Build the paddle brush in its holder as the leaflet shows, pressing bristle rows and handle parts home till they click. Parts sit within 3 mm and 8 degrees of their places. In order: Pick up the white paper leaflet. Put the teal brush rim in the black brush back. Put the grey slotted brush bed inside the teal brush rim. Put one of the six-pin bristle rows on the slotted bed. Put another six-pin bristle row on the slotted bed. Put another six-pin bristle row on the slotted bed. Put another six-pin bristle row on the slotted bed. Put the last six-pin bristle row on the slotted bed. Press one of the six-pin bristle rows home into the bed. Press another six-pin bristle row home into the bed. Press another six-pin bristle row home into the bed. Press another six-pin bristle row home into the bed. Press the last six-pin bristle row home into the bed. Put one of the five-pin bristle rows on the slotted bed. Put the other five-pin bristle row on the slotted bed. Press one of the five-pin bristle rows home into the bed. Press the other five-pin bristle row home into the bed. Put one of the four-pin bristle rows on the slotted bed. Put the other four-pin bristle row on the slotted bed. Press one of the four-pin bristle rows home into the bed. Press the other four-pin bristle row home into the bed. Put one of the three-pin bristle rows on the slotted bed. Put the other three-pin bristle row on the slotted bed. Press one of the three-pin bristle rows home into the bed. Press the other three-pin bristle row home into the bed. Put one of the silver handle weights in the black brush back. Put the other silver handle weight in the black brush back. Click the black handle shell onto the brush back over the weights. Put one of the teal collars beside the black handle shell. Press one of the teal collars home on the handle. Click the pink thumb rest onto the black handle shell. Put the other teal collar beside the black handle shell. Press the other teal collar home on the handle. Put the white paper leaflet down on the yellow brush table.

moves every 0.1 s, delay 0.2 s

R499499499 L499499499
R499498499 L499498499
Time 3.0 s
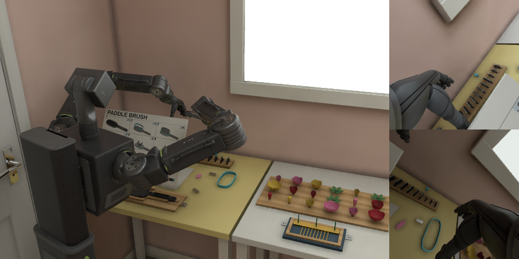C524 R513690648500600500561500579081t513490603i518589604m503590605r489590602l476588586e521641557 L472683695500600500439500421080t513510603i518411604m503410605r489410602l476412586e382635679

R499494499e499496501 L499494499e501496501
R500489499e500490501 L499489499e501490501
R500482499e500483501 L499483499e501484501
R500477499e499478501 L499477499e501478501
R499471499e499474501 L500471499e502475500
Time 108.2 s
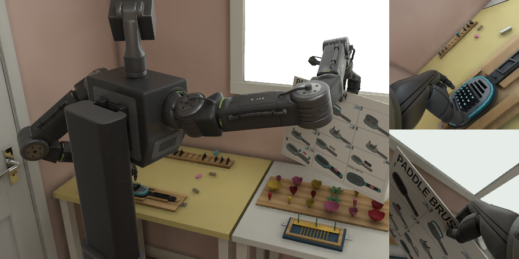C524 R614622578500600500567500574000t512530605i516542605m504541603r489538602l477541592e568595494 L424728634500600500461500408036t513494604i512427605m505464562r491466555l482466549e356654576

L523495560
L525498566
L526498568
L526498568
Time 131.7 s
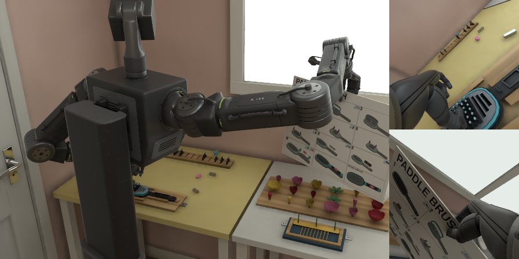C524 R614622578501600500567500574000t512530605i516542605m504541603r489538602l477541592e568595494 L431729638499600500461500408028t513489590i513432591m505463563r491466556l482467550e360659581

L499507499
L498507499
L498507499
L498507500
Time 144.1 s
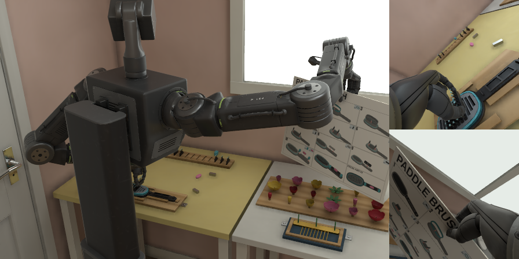C524 R614622578500600500567500574000t512530605i516542605m504541603r489538602l477541592e568595494 L435726630500600500461500408021t513483604i513437605m505462553r492465547l482465543e360659578

hold
hold
hold
L499500500
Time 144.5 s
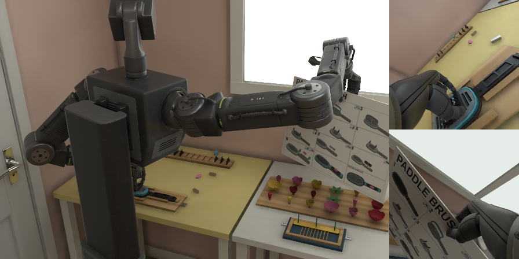C524 R614622578500600500567500574000t512530605i516542605m504541603r489538602l477541592e568595494 L434729629500600500461500408021t513483604i513437605m505462553r492465547l482465543e361659576

hold
hold
hold
L498501500
L497503500501499500500
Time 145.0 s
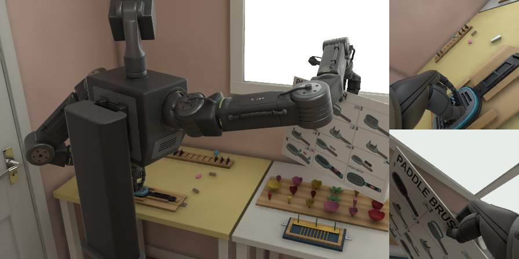C524 R614622578500600500567500574000t512530605i516542605m504541603r489538602l477541592e568595494 L434729630500600500461499408021t513483604i513437605m505462553r492465547l482465543e361659576

L496504500
L496506500501499499500
L497506500
L498507500
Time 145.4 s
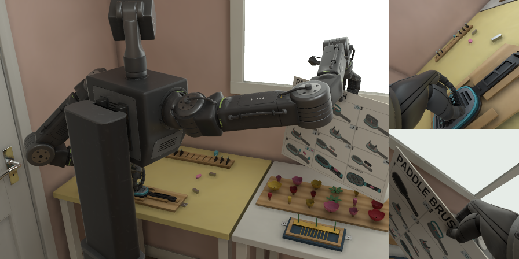C524 R614622578500600500567500574000t512530605i516542605m504541603r489538602l477541592e568595494 L433730630499600500462500408021t513483604i513437605m505462553r492465547l482465543e361660576

hold
L498504499
L499501499
hold
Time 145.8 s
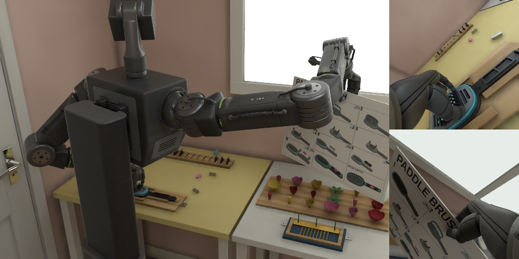C524 R614622578500600500567500574000t512530605i516542605m504541603r489538602l477541592e568595494 L433732630500600501462501407021t513483604i513437605m505462553r492465547l482465543e362660575

hold
Lt501492499i501508499
Lt501500500i500501500
Lt500501500i500499500
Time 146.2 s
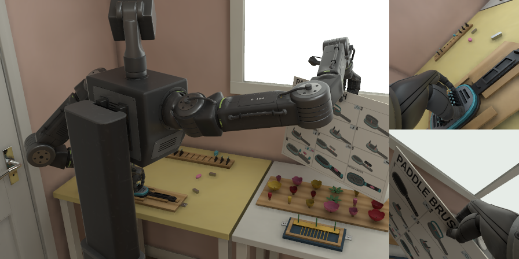C524 R614622578500600500567500574000t512530605i516542605m504541603r489538602l477541592e568595494 L433732630500600501462501407021t512483604i513437605m505462553r492465547l482465543e362660575

Lt500502500i500499500
Lt500502500i500498500
Lt500502500i500497500
Lt500505500i500494500m500501504r500500502l500500501
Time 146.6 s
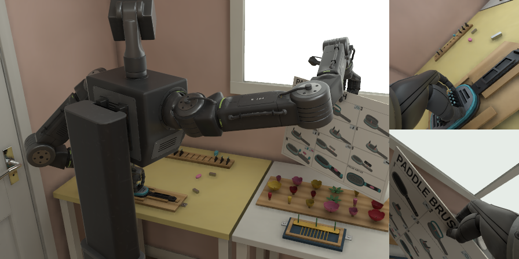C524 R614622578500600500567500574000t512530605i516542605m504541603r489538602l477541592e568595494 L433732630500600501462501407024t512486604i513435605m505462553r492465547l482465543e362660575

Li500494500m500500505r500501503l500502505
Li500498500m500500505r500503504l500501503
Li500501500m500500505r500501505
L498498500m500500504l500500501
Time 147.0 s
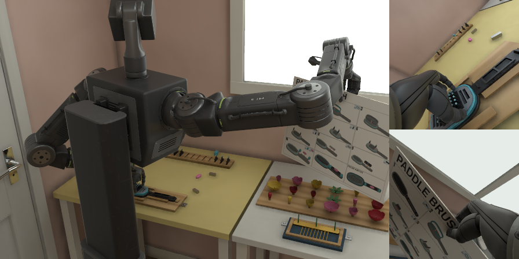C524 R614622578500600500567500574000t512530605i516542605m504541603r489538602l477541592e568595494 L433732630500600501462501407031t512490604i513429605m505463557r492465550l482466546e362660575

L498495500m500500503r500499503
L499490500m500500502r500500502
L499485500l500500501
L501482507t501501500i500499500l501501503
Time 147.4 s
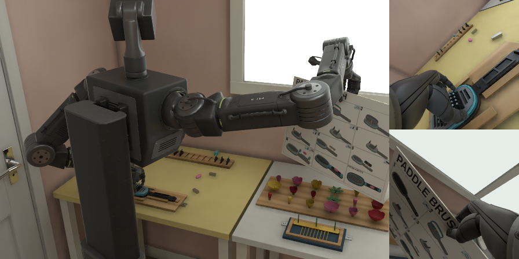C524 R614622578500600500567500574000t512530605i516542605m504541603r489538602l477541592e568595494 L433731630500600501462501407031t512491604i513431605m505463561r492466554l481467547e362660575

L506480519
L512484535t500501500
L518490551e511518549
L521495562e518521557
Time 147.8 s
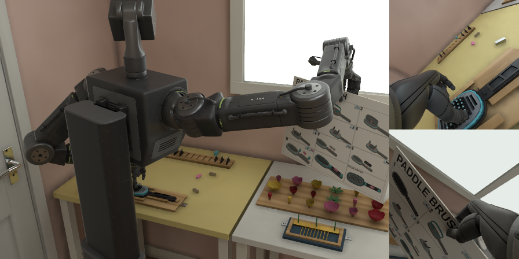C524 R614622578500600500567500574000t512530605i516542605m504541603r489538602l477541592e568595494 L434725633500600501462501407032t513491604i513430605m505463562r492466555l482468550e360659577

L523498567e523520560
L523498569e527518558
L524498568e530515556
L524498568
